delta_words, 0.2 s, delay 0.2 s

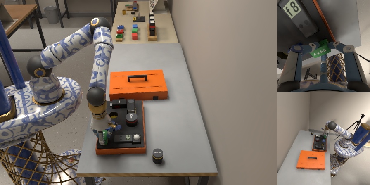R -177 835 730, 0 100 4, -85 2 -52, 28, tips 0 -22 145, 18 11 145, -21 12 146. Base. Camera 916, -1 62 79, 100 2 0

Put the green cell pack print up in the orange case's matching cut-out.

R down 14 near 1 tipaway 0 close 14t500519490i478488487m525482483 B500500500
